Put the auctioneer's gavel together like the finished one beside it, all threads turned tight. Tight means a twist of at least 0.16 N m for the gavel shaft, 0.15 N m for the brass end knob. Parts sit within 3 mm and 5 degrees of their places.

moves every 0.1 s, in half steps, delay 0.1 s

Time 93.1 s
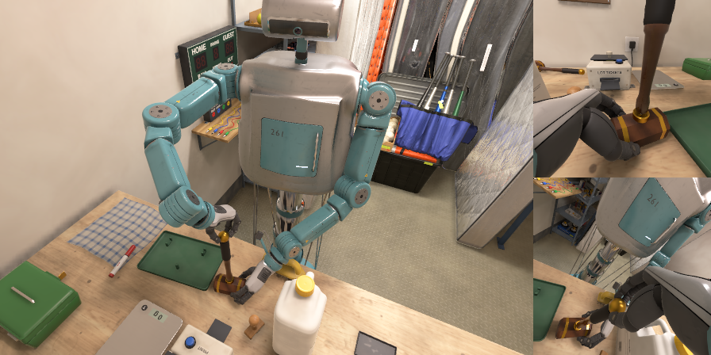C539 R469659381499600500579501561022t515529624i524565625m507566625e427598426 L476723379435574516524500597049t515487624i521423626m504422625e571664432

R498502500500610500500i499496499m499495498
R498500500498610500500t501510497e430470567 Lt501465491i500524494m501513497
R500502500498598500500
R500502500500578498500e477446532
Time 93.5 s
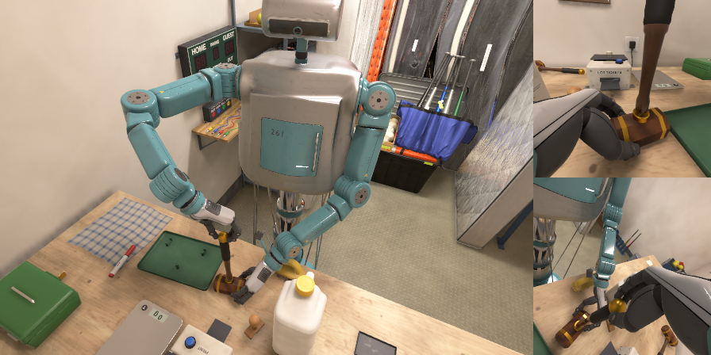C539 R469659381499600500599501483022t515528624i524565625m506566625e410593440 L476723379435574516524500597049t515487624i521423626m504422625e571664432

R500500500500564498500t502511497
R498500500500558500500t502514496i499494498m500494498
R498500500500556500500
R500502502500552500500t502515496i499493498m500493498e508468500
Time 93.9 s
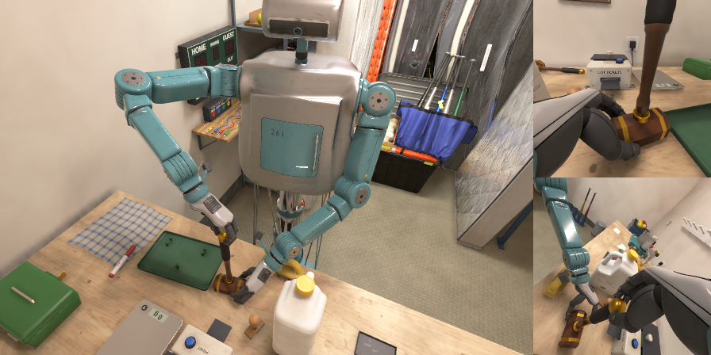C539 R469659381500600500577500437022t515528624i524565625m506566625e407581445 L476723379435574516524500597049t515487624i522423626m505422625e571664432

R502502502500550500500t502514497e493514505
R498500500500552500500t501511498i499495500m500495499e484544507
R498502498500560500500t501512497i499495499m500494498e487558501
R498502498500580500500i499494499
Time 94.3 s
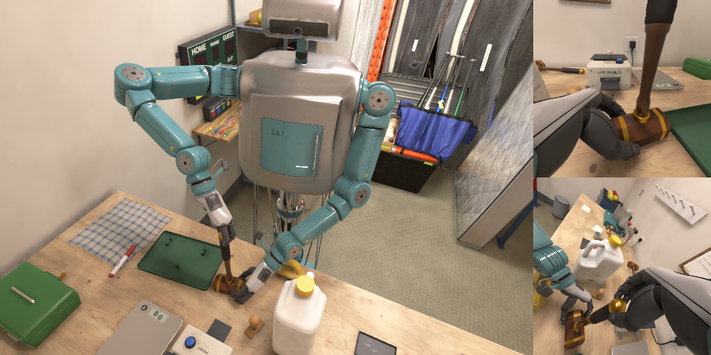C539 R469659382500600500548501412022t515529624i524565625m506566625e407581446 L476724379435574516524500597049t515487624i522423626m505422625e571664432

R498502498500600500500t501510497i499495498m500494498
R498502498500610500500t501509498i499496499m500495499
R498502500500612500500t501508498m500496499e566516435
R500502500500610502500i499497499
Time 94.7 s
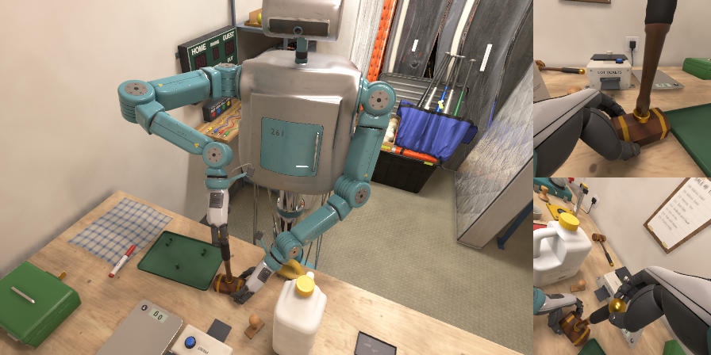C539 R469659382500600501482501402022t515528624i524565625m507566625e411590439 L476724379435574516524500597049t515487624i522423626m505422625e571664432

R500502500500610502500e584506436
R500502500500612502500
R500502500500612502500t502509498e584492453
R500502500500610500500t502510498e582482461
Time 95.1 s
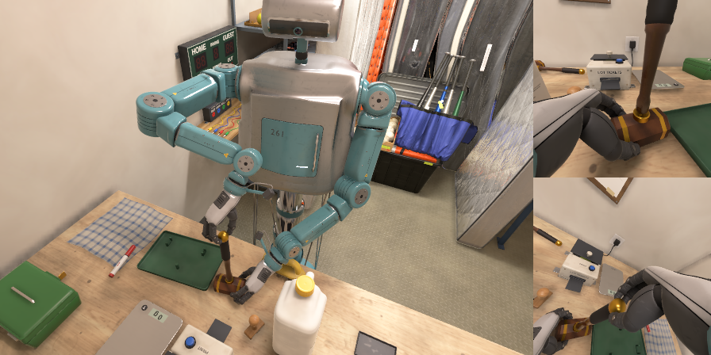C539 R469659381500600500421500438022t515528624i524565625m507566625e427592426 L476723379435574516524500597049t515487624i522423626m505422626e571664432

R500500500500610500500i499496499m499495498e568494472
R500502500502610500500t502511497e562490477
R500502498500596500500t501507498i499497499m500497499e551486484
R500500498498554502500t500502500i500499500m501499500
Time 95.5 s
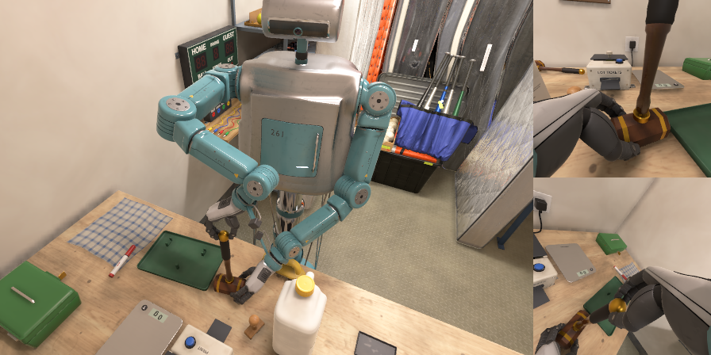C539 R470659382500600501404500527022t515528624i524565625m506565625e443590419 L476723379435574516524500597049t515487624i522423626m505422625e571664432

R500500500500518500500t500499500i500501500m501501500 Lt502465491
Rt500498500i500501500m500501500
Rt500498500i500502500m500502500
Rt500497500i500503500m500503500
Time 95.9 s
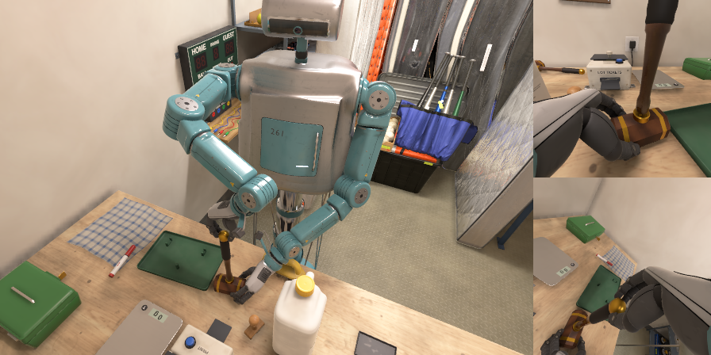C539 R470659382500600500413500550026t515526624i524567625m507567625e446589418 L476724379435574516524500597049t515487624i522423626m505422625e571664432

hold
hold
R498500500500486500500m500501500
R498500500500444500500
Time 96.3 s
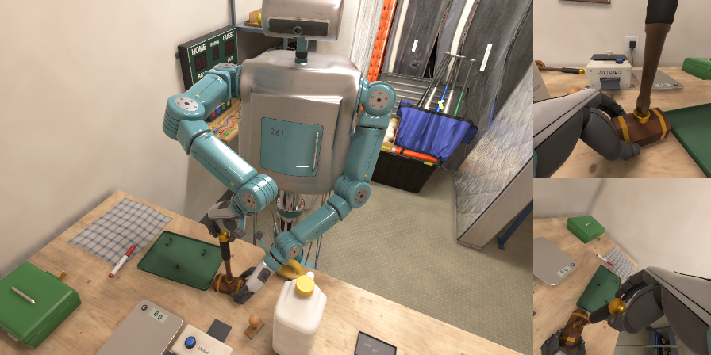C539 R470659382500600500413500549031t514524624i524569625m507570625e446589418 L476724379435574516524500597049t515487624i522423626m505422625e571664432

R498500500500406500500i500501500e471464512
R498500500500392500500
R498500500500390500500
R498500500500392500500e442462530
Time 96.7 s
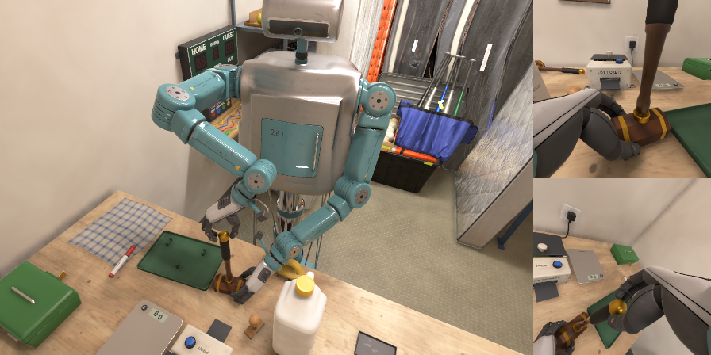C539 R469659381500600500401500483031t514524624i524570625m507570625e440583420 L476724379435574516524500597049t515487624i522423626m505422626e571664432

R498500500500392500500
R500500500500390498500e429472546 Lt503464491i498524494
R500500500500390498500
R498498500500390500500
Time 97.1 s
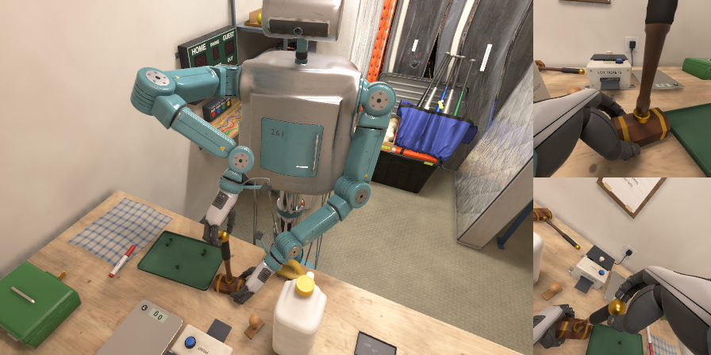C539 R469660381500600500446500416032t515524624i524570625m507570625e427576428 L476723379435574516524500597049t515487624i521423626m505422625e571664432

R498500500500390500500e423508563
R498500498500392498500
R497502497500402498500
R497498495500432498500
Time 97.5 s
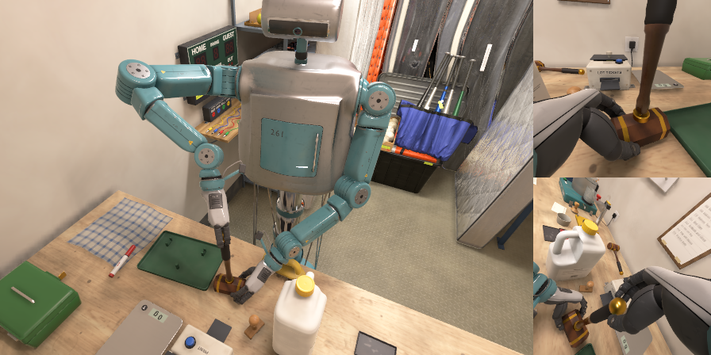C539 R469660382500600501524501403032t515524624i524570625m507570625e412576441 L476723379435574516524500597049t515487624i521423625m505422625e571664432

R499498496500460498500
R501500496500472500500e518470494
R500500498500474500500
R500500500500474500500e529464488
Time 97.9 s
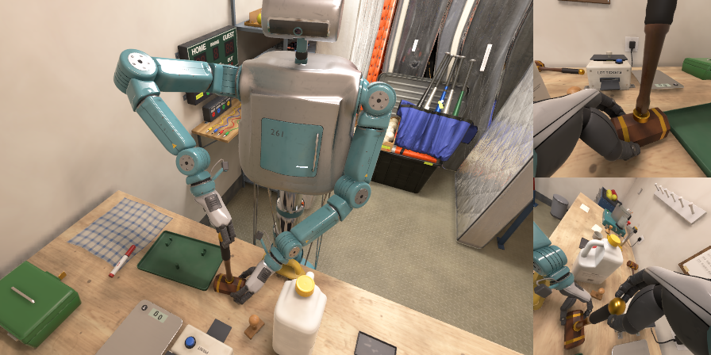C539 R469659381500600500554500416032t515524624i524570625m507570625e413570443 L476723379435574516524500597049t515487624i521423625m505422625e571664432

R498500498500474500500e516484493
R501500496500474500500
R500502498500472500500
R500502500500458500500
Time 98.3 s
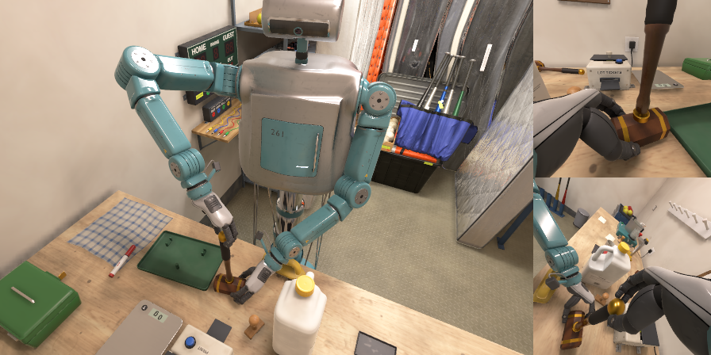C539 R469659381500600500569500428032t515524624i524570625m507570625e415568441 L476723379435574516524500597049t515487624i521423625m505422625e571664432

R500500500500442500500e459612511
R498500500500434500500e477606503
R496500499500422500500e505590485
R500500498500404500500
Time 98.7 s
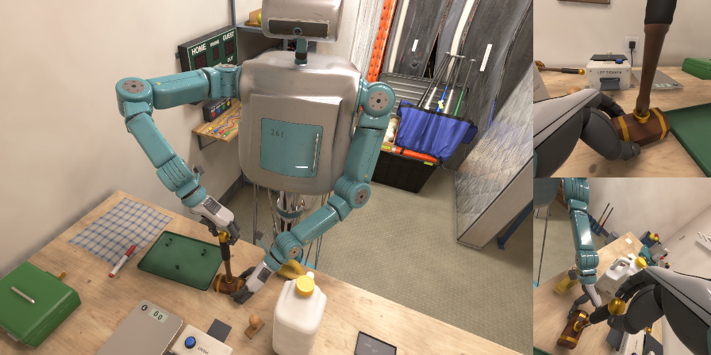C539 R469660381500600501590501457032t515524624i524570625m507570625e407588444 L476723379435574516524500597049t515487624i521423625m505422625e571664432

R502500498498392500500
R504500499498388500500e576520435
R502500500500388500500
R502500500500390502500e599498434
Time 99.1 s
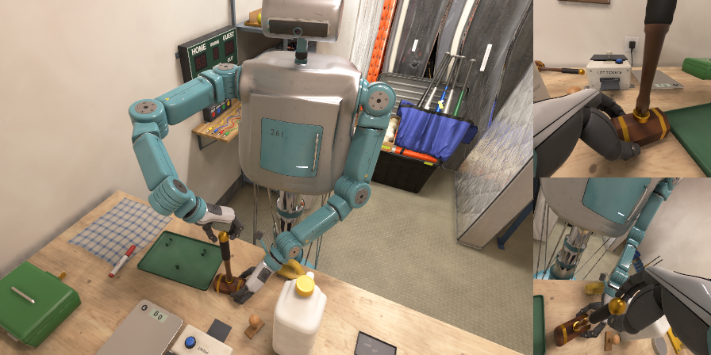C539 R469659381501600500592499540032t515524624i524570625m507570625e418599433 L476723379435574516524500597049t515487624i521423625m505422625e571664432

R502500500500390502500
R500498498497388503500e596488456
R500500498497388503500
R500498500499388504500e568484478
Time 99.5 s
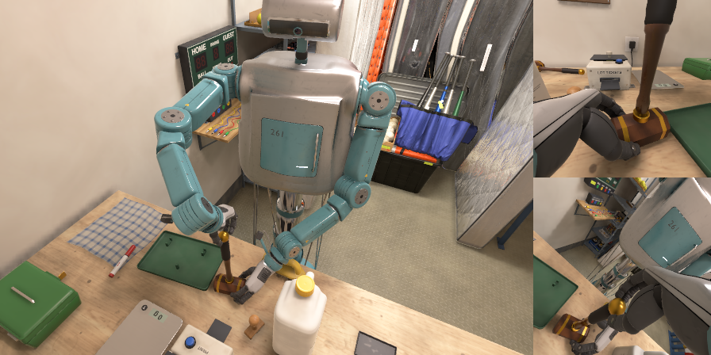C539 R470660381502600500533499595032t515524624i524570625m507570625e438599421 L476723379435574516524500597049t515487624i521423625m505422625e571664432

R498498500499418504500
R498498498499462504500
hold
hold
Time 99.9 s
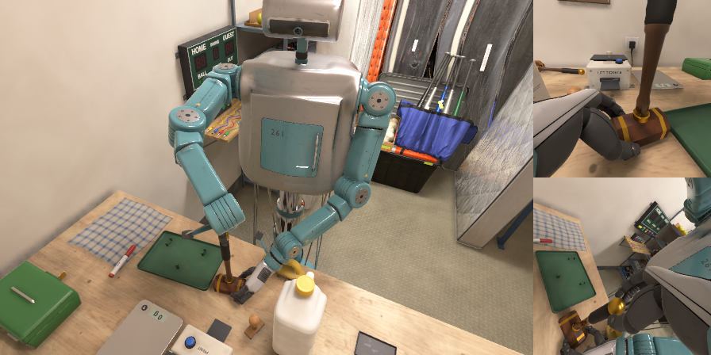C539 R470659381501600501486499599032t515524624i524570625m507570625e447597417 L476723379435574516524500597049t515487624i521423625m505422625e571664432

Ri500501500m500499500
Rt501505500i500496500m500495500
hold
Rm500496500
Rt500501500i500501500m500499500
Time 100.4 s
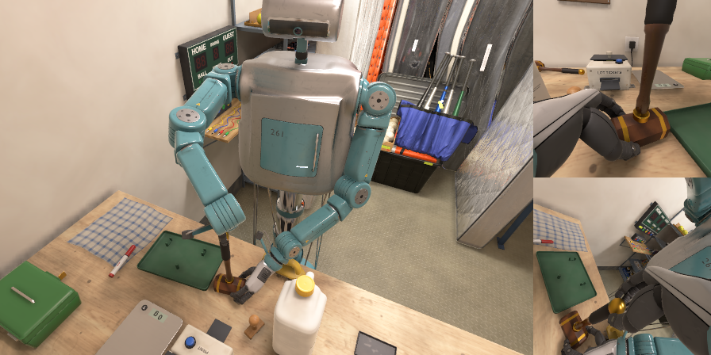C539 R470659381500600500486500599026t515527624i524568625m507567625e447597417 L476723379435574516524500597049t515487624i521423625m505422625e571664432

Rt501510497i499496499m499495498
Rt502519494i498492498m499491496
R498500500498528500500t502521494i498491498m499490496
R498500498498572500500t502519494i499491498m500489496e467506509
R498500498500602500500t501517495m500490497
R498500500500610500500t501516495e425506526
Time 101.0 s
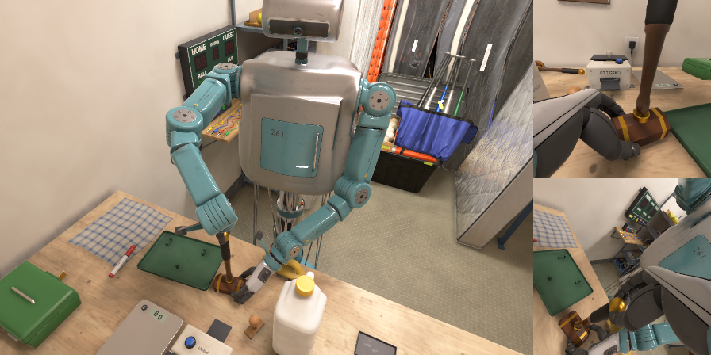C539 R470660381500600499510501599021t515530624i523567625m506566625e444598418 L476723379435574516524500597049t515487624i521423625m505422625e571664432

R498500500500610498500t501514496i499493498m500492497
R498500500500610498500t501513496i499494498e403496550
R498500500500610500500t501511497i499495499m500493498
R498500500500610500500t500511497m500494498
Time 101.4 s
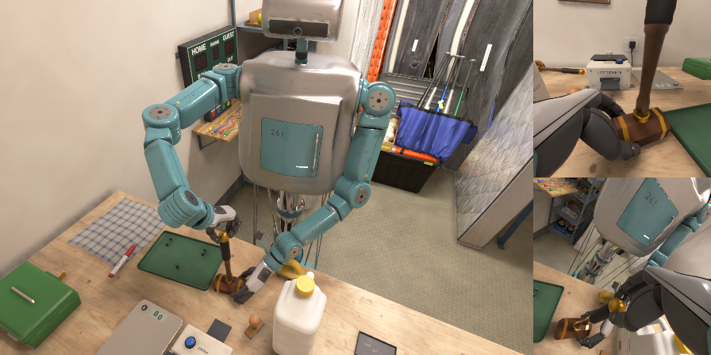C539 R469660381500600500580500560021t515529624i524566625m506565625e426598426 L476723379435574516524500597049t515487624i521423625m505422625e571664432

R498500500498610500500t500510497i499496499e417476570
R498500502498610500500
R498500502500598500500t501510498
R500500500500578500500m500495498e479446528
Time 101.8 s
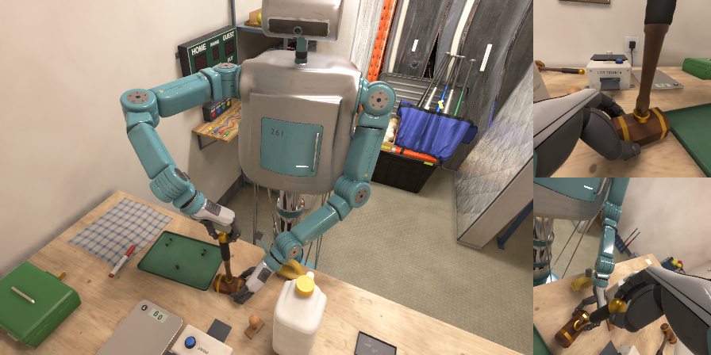C539 R469660381499600500600501492022t515529624i524566625m506566625e409593441 L476723379435574516524500597049t516487624i521423625m505422625e571664432

R500500500498564500500
R498500500498558500500e507432506
R498500502500556500500e510444502
R500500502502552498500t501509497e504482501
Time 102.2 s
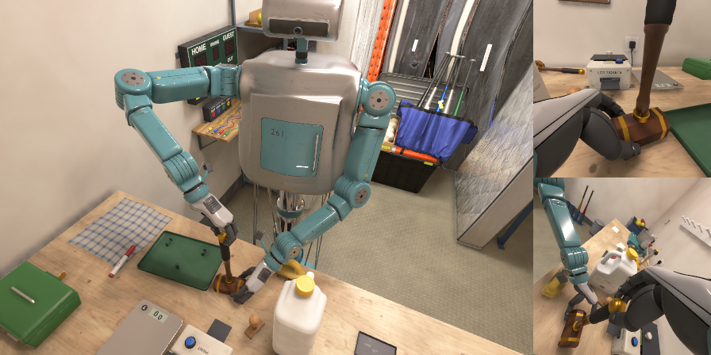C539 R469660381499600500579500439022t514529624i524566625m506566625e407581445 L476724379435574516524500597049t516487624i521423625m505422625e571664432

R502500502500552498500t501509498e490520506
R500500500500552500500i499496499e484542509
R498500500500566500500t501510497m500494498e492556498
R498500498500588500500t501511497
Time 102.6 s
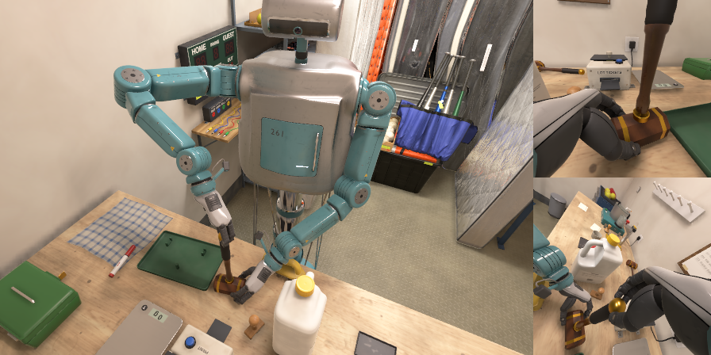C539 R469660382500600500546500411022t515529624i524566625m506566625e406583446 L476724379435574516524500597049t516487624i521423625m505422625e571664432

R498500498498604500500t501510497
R500500498498610500500i499495499e554520440
R500498498500612500500
R500498500502612502500t502511497m500493498e581506432
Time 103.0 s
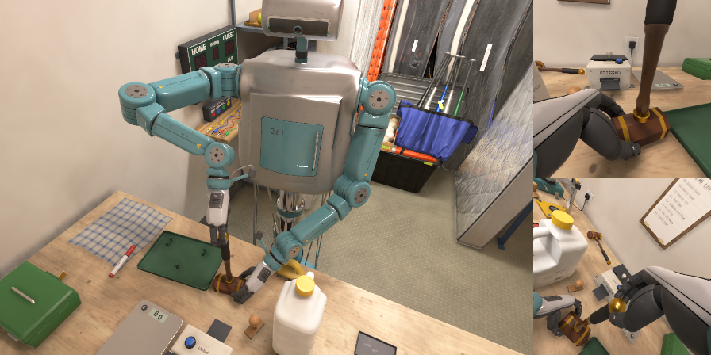C539 R469660382501600500476500403022t515529624i524566625m507566625e412591438 L476724379435574516524500597049t516487624i521423625m505422625e571664432

R500500500502610502500t502512497
R502500500500610502500e588498446
R502500502502612500500e586470453
R500498500500612500500e578478464
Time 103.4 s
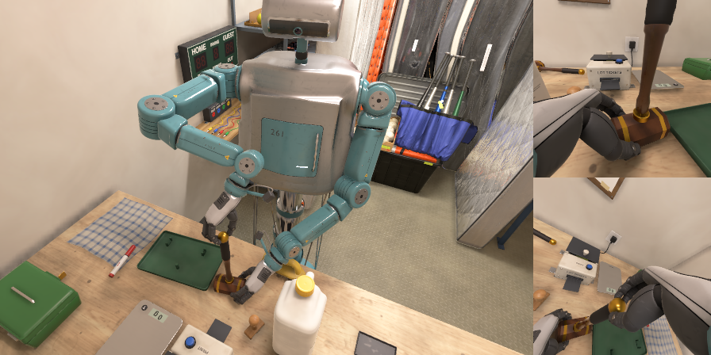C539 R469660381501600500418501443022t515529624i524566625m507565625e429593425 L476724379435574516524500597049t516487624i521423625m505422625e571664432

R500498498500610502500t501511497m499494498e567494474
R500500498502610500500e562492479
R500498498500586500500t500505499i500498500m500497499e544488485
R500498498500540500500t501500500i501500500m501500500
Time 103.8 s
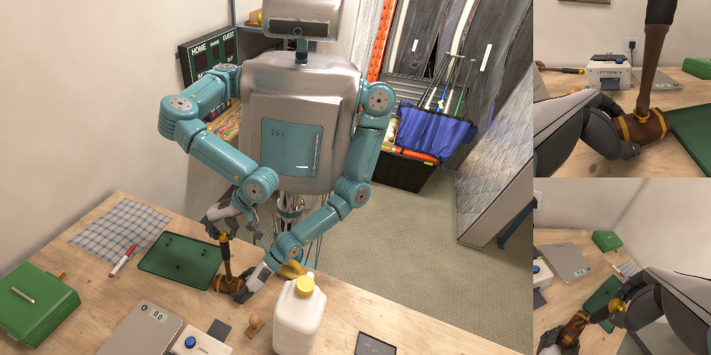C539 R469660382500600501406500533022t515529624i524566625m506565625e444589418 L476724379435574516524500597049t516487624i521423625m505422625e571664432

R498498500500510500500t500499500i500501500m501501500 Lt501465491i500523494m499513496
Rt500499500i499502500m500502500
Rt500498500i499503500m500502500
Rt500498500m500503500
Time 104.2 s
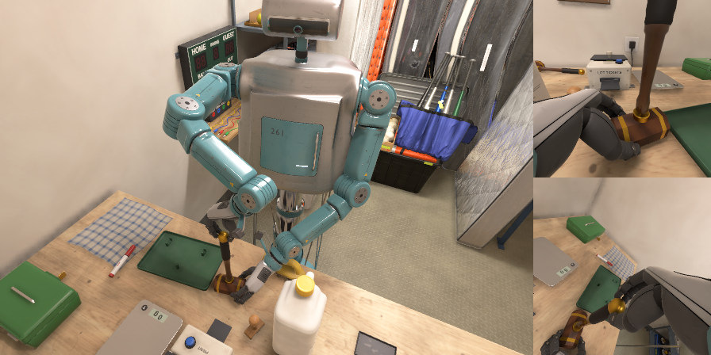C539 R469659381500600500413500550026t515526624i524568625m507567626e446589418 L476724379435574516524500597049t516487624i521423625m504423625e570663432

R500500500i500501500m500502500
hold
R500500500500474500500t500499500m500501500
R498500500500430500500e477472509
R498500500498400500500t500499500i500501500
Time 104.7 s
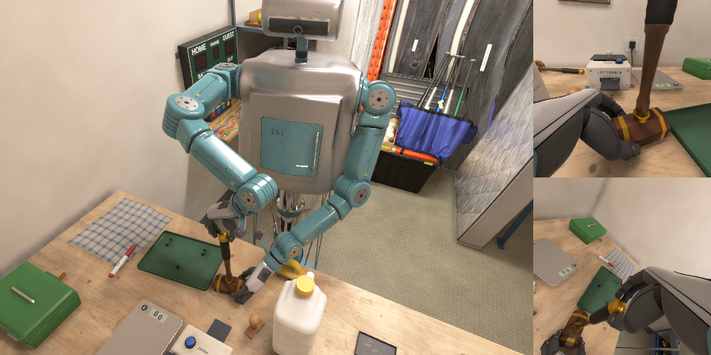C539 R469659381500600500412500548030t515525624i524570625m507570626e446588418 L476724379435574516524500597049t516487624i521423625m504423625e570663432

R498500502500392500500e454462521
R498500500500390500500
R500500500500390500500e442464532
R500500500500392500500
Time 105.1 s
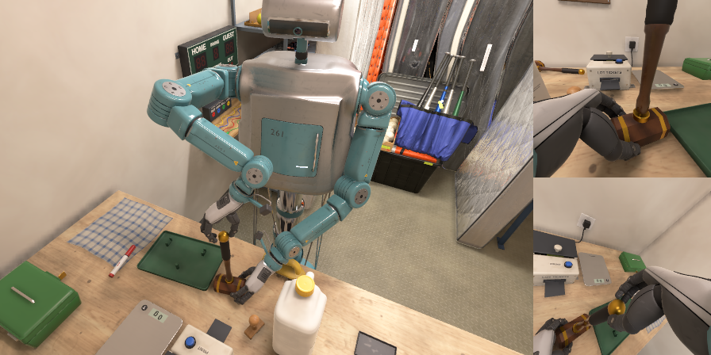C539 R469659381500600500406500467031t515524624i524570625m507570626e436580422 L476724379435574516524500597049t516487624i521423625m504423625e571664432

R498500500500392500500e426478547
R498502500502390500500
R500500500502390498500
R498500500500392498500e425508563
